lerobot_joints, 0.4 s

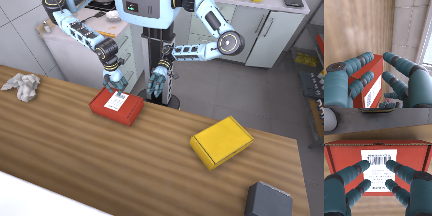R joints 83 15 -99 91 82 -79 -11, 439 4 123, 1 0 -100, 2 100 0, 24, tips 19 -20 131, 19 20 131, -19 20 131, -19 -20 131. L joints 61 56 -125 137 -33 -87 -67, 389 174 120, 91 -2 -42, 42 -1 91, 14, tips 19 15 131, 19 -15 131, -19 -15 131, -19 15 131. Torso joints 735. Base. Camera 908 415 730, -58 -21 -79, -36 93 1
{"right_j1.pos": 83.0, "right_j2.pos": 15.0, "right_j3.pos": -99.3, "right_j4.pos": 90.9, "right_j5.pos": 82.0, "right_j6.pos": -79.0, "right_j7.pos": -11.4, "right_grip.pos": 22, "right_thumb_x.pos": 18.8, "right_thumb_y.pos": -20.5, "right_thumb_z.pos": 131.1, "right_index_x.pos": 18.6, "right_index_y.pos": 19.8, "right_index_z.pos": 131.1, "right_middle_x.pos": -18.6, "right_middle_y.pos": 20.2, "right_middle_z.pos": 130.9, "right_ring_x.pos": -18.6, "right_ring_y.pos": -20.0, "right_ring_z.pos": 131.1, "left_j1.pos": 60.9, "left_j2.pos": 56.4, "left_j3.pos": -124.6, "left_j4.pos": 137.3, "left_j5.pos": -32.9, "left_j6.pos": -87.2, "left_j7.pos": -67.5, "left_grip.pos": 12, "left_thumb_x.pos": 18.8, "left_thumb_y.pos": 15.1, "left_thumb_z.pos": 131.1, "left_index_x.pos": 18.6, "left_index_y.pos": -14.7, "left_index_z.pos": 130.7, "left_middle_x.pos": -18.6, "left_middle_y.pos": -14.8, "left_middle_z.pos": 131.0, "left_ring_x.pos": -18.6, "left_ring_y.pos": 15.0, "left_ring_z.pos": 131.0, "t1.pos": 735.4, "forward.pos": 0.0, "left.pos": 0.0, "turn_left.pos": 0.0}

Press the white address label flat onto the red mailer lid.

{"right_j1.pos": 87.5, "right_j2.pos": 34.1, "right_j3.pos": -98.0, "right_j4.pos": 105.3, "right_j5.pos": 85.3, "right_j6.pos": -81.5, "right_j7.pos": -16.9, "right_grip.pos": 22, "right_thumb_x.pos": 18.8, "right_thumb_y.pos": -20.6, "right_thumb_z.pos": 131.0, "right_index_x.pos": 18.6, "right_index_y.pos": 20.4, "right_index_z.pos": 131.2, "right_middle_x.pos": -18.6, "right_middle_y.pos": 20.7, "right_middle_z.pos": 131.8, "right_ring_x.pos": -18.6, "right_ring_y.pos": -19.7, "right_ring_z.pos": 131.5, "left_j1.pos": 60.8, "left_j2.pos": 56.4, "left_j3.pos": -124.6, "left_j4.pos": 137.2, "left_j5.pos": -32.9, "left_j6.pos": -87.2, "left_j7.pos": -67.4, "left_grip.pos": 12, "left_thumb_x.pos": 18.8, "left_thumb_y.pos": 15.2, "left_thumb_z.pos": 131.1, "left_index_x.pos": 18.6, "left_index_y.pos": -14.3, "left_index_z.pos": 130.8, "left_middle_x.pos": -18.6, "left_middle_y.pos": -14.7, "left_middle_z.pos": 131.1, "left_ring_x.pos": -18.6, "left_ring_y.pos": 14.6, "left_ring_z.pos": 130.8, "t1.pos": 735.9, "forward.pos": 0.0, "left.pos": 0.0, "turn_left.pos": 0.0}
